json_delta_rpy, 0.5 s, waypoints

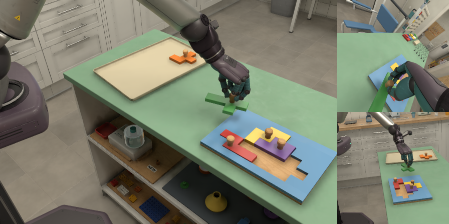R 637 -221 111, 1 0 -100, 61 -80 1, 14, tips 14 31 124, 23 61 126, 6 59 126, -10 43 56, -22 42 51. Base. Camera 88 -777 676, 39 67 -63, 85 -53 -4

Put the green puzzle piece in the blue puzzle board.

{"arm": {"position": {"x": -21.0, "y": -152.8, "z": -7.1}, "rotation": {"roll": -0.2, "pitch": -0.5, "yaw": -19.9}, "grip": 0.00, "thumb": {"thumb_x": 2.5, "thumb_y": 12.9, "thumb_z": -3.8}, "index": {"index_x": -1.9, "index_y": -10.4, "index_z": -3.3}, "middle": {"middle_x": 0.0, "middle_y": -2.9, "middle_z": -0.9}, "ring": {"ring_x": -0.1, "ring_y": -0.1, "ring_z": 0.2}, "little": {"little_x": 0.7, "little_y": -0.8, "little_z": 0.7}}}
